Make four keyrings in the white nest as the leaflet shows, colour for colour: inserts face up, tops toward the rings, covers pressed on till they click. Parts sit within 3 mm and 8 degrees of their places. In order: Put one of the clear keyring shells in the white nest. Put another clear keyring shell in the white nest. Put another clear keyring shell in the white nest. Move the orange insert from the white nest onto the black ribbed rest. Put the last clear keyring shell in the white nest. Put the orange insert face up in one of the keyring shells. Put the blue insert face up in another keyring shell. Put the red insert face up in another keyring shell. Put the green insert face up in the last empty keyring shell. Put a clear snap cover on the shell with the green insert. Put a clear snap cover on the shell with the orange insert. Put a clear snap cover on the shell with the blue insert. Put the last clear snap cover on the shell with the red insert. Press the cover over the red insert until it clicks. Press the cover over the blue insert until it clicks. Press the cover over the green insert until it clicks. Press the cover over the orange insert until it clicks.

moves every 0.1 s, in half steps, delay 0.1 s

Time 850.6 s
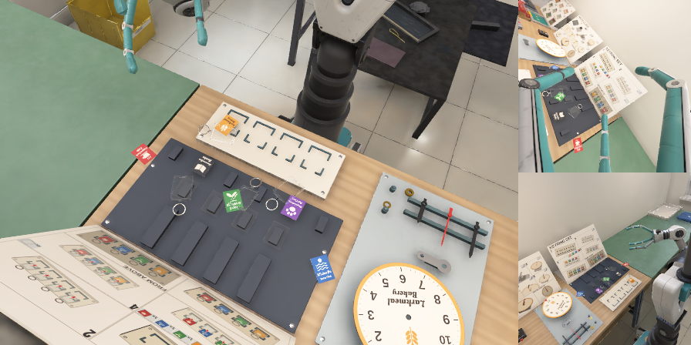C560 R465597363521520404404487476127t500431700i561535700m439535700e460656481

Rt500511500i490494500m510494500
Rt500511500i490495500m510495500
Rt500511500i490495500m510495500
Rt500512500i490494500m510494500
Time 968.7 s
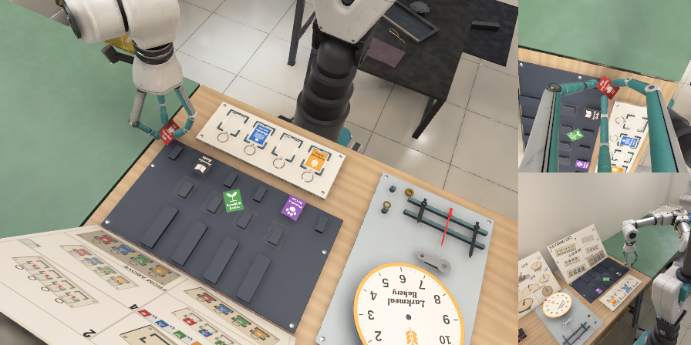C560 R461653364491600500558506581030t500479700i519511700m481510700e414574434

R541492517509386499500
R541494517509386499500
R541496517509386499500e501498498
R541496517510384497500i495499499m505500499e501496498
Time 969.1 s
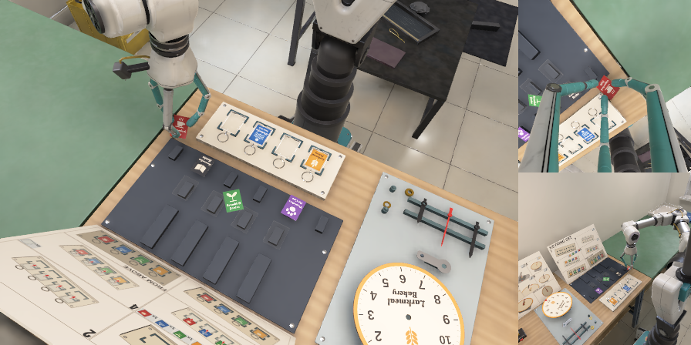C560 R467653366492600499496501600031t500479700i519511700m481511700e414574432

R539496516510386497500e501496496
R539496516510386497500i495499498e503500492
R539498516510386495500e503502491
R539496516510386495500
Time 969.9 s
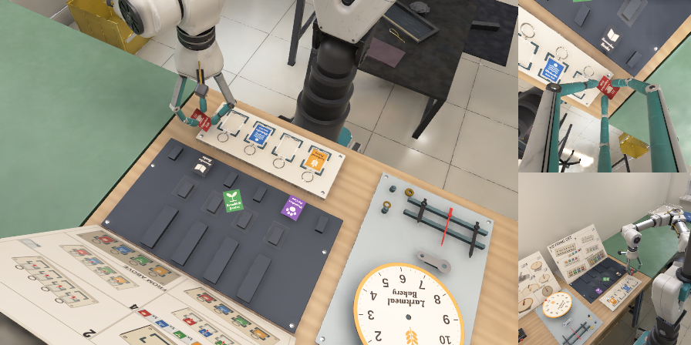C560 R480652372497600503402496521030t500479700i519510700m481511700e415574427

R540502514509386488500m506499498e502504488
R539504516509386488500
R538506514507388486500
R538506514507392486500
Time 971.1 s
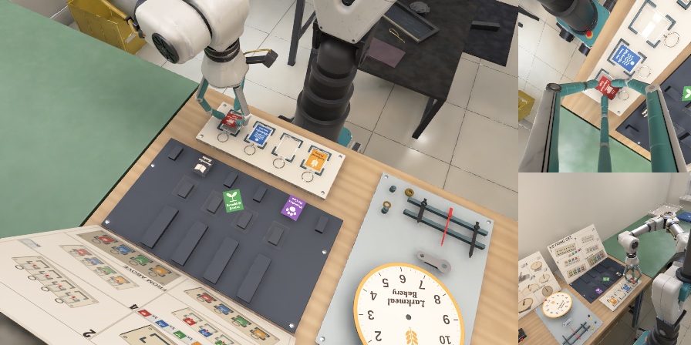C560 R493658377505599513461514409030t500479700i519511699m481511700e417580418

hold
hold
R504504501500504500500
R504506501500508500500m508498498
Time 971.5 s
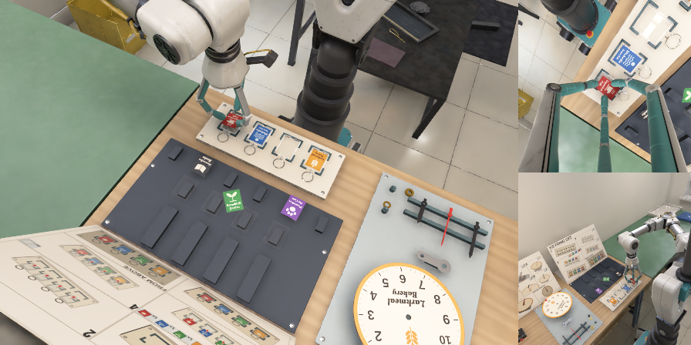C560 R493658377505599513461514409030t500479700i519511699m481511700e417580418

R504508499
R504506499498506499500i492499499
R502504501m509498498
R499502502
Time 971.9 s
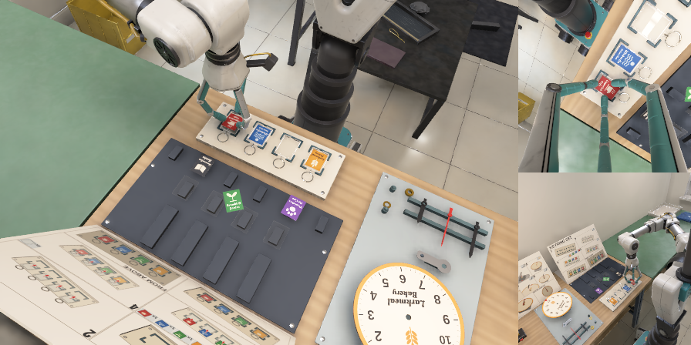C560 R493659377506599513458514410030t500479700i519511700m481510700e417581419

R501500503500500500500i492499498
R504500501m508499498
R506500502i491498497
R505500504
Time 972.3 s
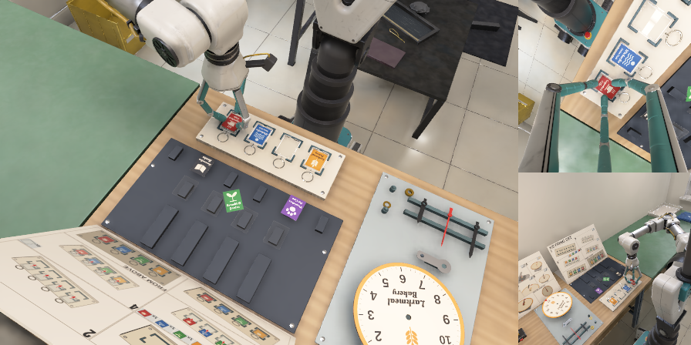C560 R493660377506599513458514410030t500479700i519511700m481510700e417581419

R505500504
R505500504
Ri490498498
hold
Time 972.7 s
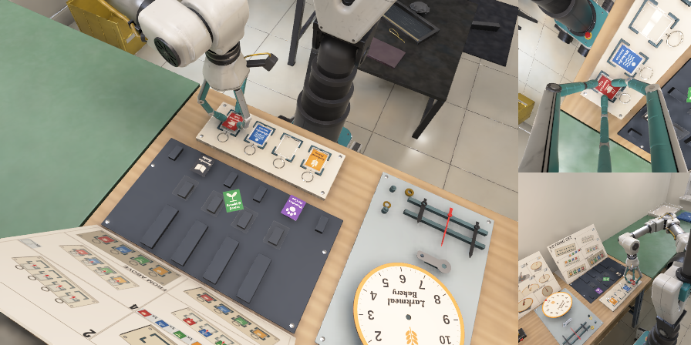C560 R494660378506599512458514410030t500479700i519511700m481510700e417581419

Ri490498497
Rm509500497
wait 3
Rt500498500i502501500m498501500
hold
Rt500498500
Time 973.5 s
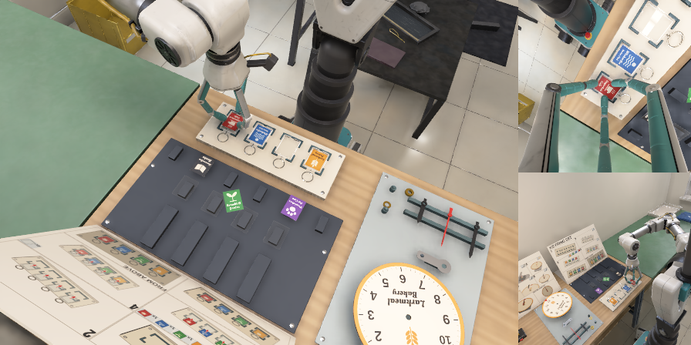C560 R494660378506599513458514410032t500477700i519511699m481511699e417581419

Rt500498500i503501500m497501500
Rt500498500
Rt500498500i504502501m497502501
Rt500498500i504502501m496503501
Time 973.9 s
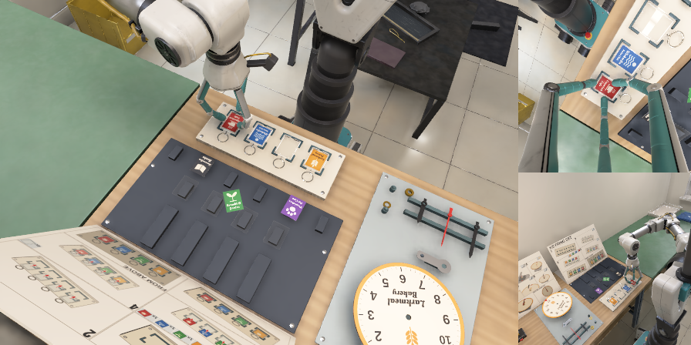C560 R494660378506599513458514410037t500475700i521512699m478512699e417581419

Ri504503501m498501501
Rm500500499
Rm501499500
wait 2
Ri501502501
R502496501t500495500i505503501m496503500
R503488499500502500500t500494500i507504501
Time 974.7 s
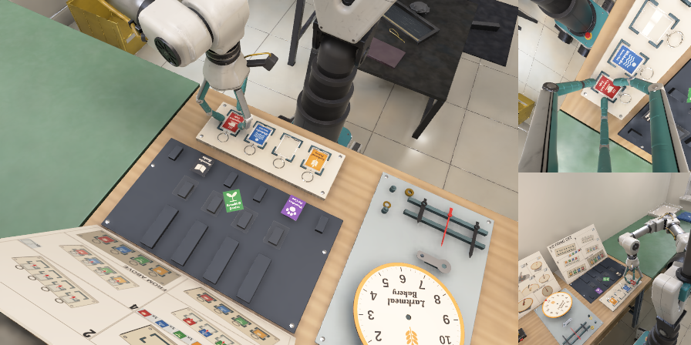C560 R494660378506599512458514410042t500472700i523513699m476513700e417581419

R503476492496506501500m496503500
R504464478489514502500i502501500
R505460462482524502500i499500500
R505462438476536502500
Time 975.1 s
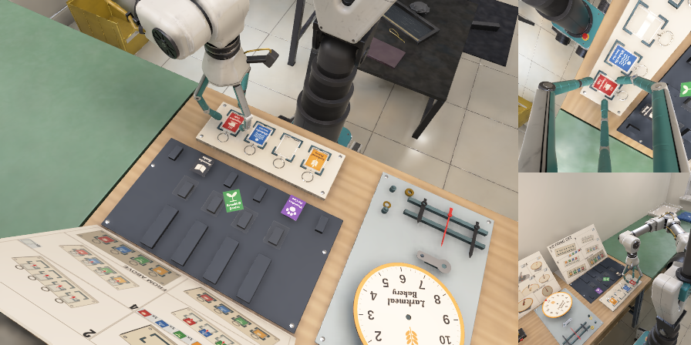C560 R494655374506600507452509413052t500468700i529517700m472516700e417579419

R506470417472548501500e501480496
R505478402475556498500e506486483
R506486389481560495500e512492468
R506494383490562492500
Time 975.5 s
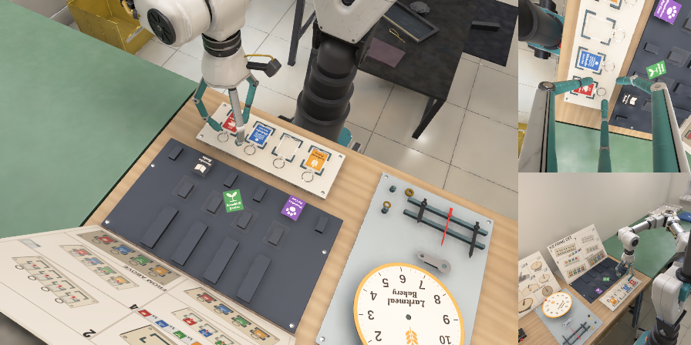C560 R494651358507599492428499430052t500468700i528516700m472516700e418576416

R507502381500562489500
R507508386511560487500
R506512396517554487500
R502516411522544491500
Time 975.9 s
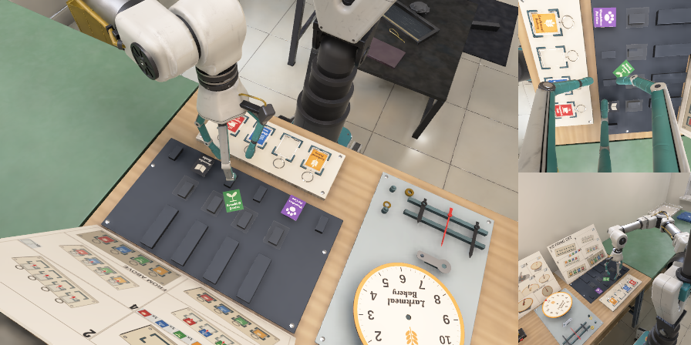C560 R495652339510599493409507459052t500468700i528516700m472516700e423578404

R504516431522534493500
R503516450517524495500
R503514467511516498500
R502510484
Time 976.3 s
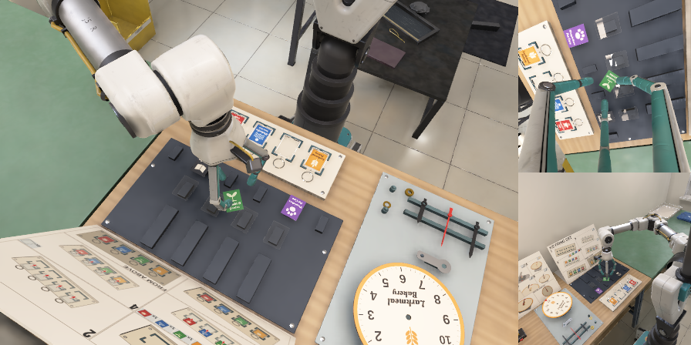C560 R495655330513599503404514475052t500468700i528516700m472516700e428581395

hold
hold
hold
R503508499500502500500
R504516499
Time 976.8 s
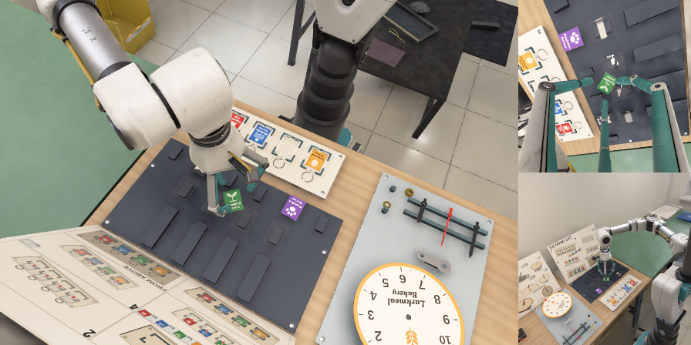C560 R495656329513599503404514477052t500468700i528516700m472516700e428581394

R504526499
R504528499
R504526499
R504522499
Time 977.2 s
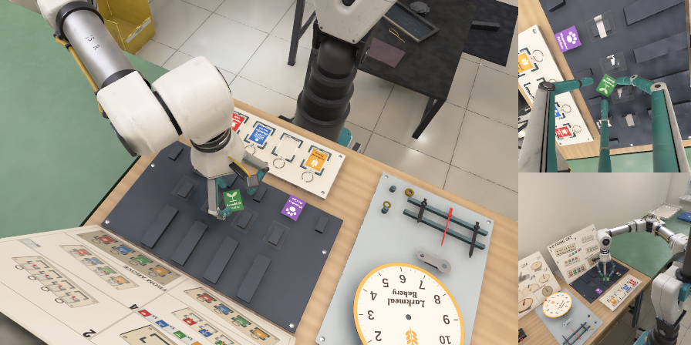C560 R496660329514599503403514478052t500468700i528516700m472516700e429584394

R504518501
R502516501e497504503
R501516503
R502518501500500500500
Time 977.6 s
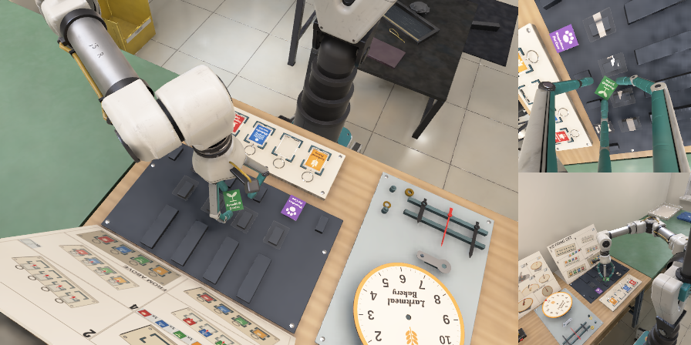C560 R496663329513599503403514478051t500468700i528516699m472515699e429584394

R504518501
Rm500502501
hold
Ri501502501
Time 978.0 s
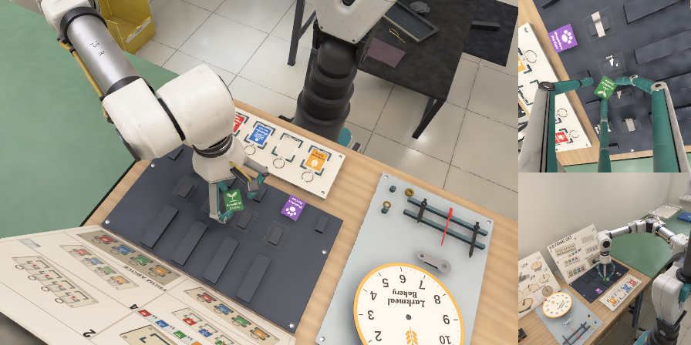C560 R496663328513599502403513478051t500468700i527515699m472515698e429584394

Rm501503502
Ri501502502
hold
Ri501502502m501503503
Rt500505499i497499501m504500501
R503518503t500505500m504499501
Ri496498501
hold
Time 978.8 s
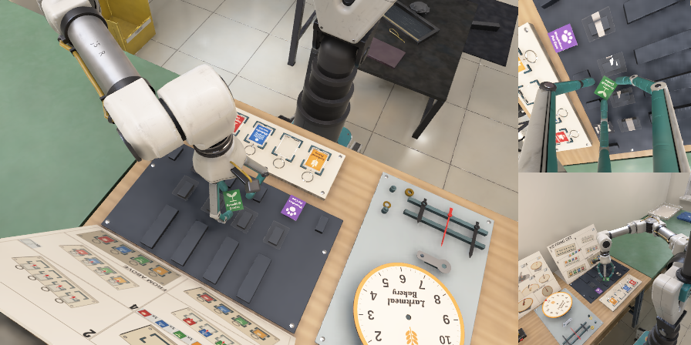C560 R495663328513599502403513478047t500472699i527515699m472514699e429584394

hold
Ri500501501
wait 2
Rt500504499i495498500m505499500
Rt500505499i494498500m505499500
hold
R505518504i494498500m505499500
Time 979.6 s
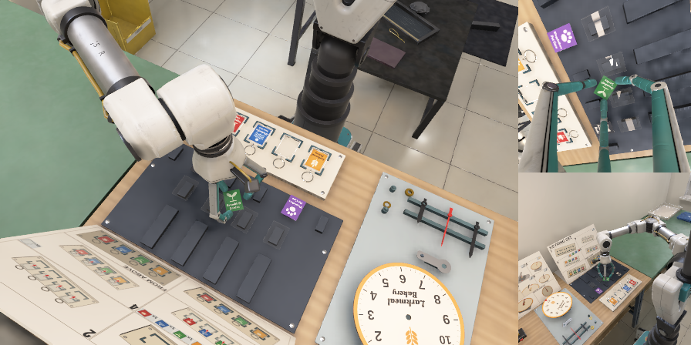C560 R495663328513599502403513478042t500477699i526514698m474513698e429584394

hold
R505516504t500495501i498501502m502501502
Rm503501503
hold
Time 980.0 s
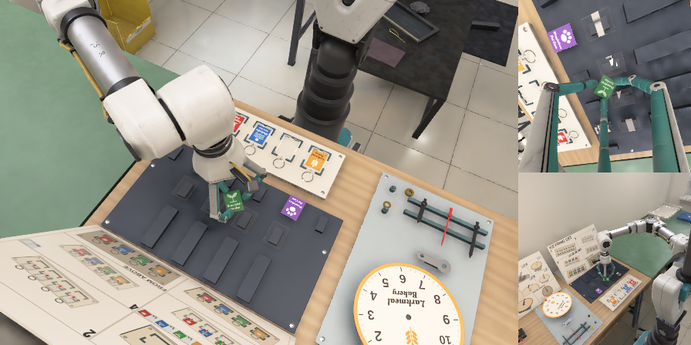C560 R495663328513599502403513478042t500475699i525513698m475513698e429584394

Ri497501502m503501503
R504518501m503501502
R504516501
R504512501i496501501m504502502
R503506503
R503502503
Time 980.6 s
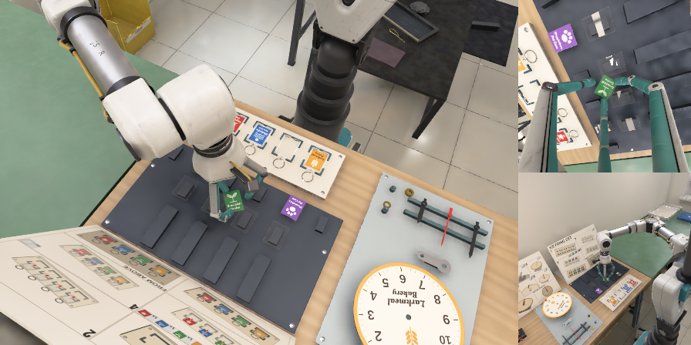C560 R495663328513599503403513478043t500473700i525513700m475513700e429583394

R506500502501498498500i495501501
R506498500501494498500i495501500m504502500
R509496499501492498500i494501499
R511494500
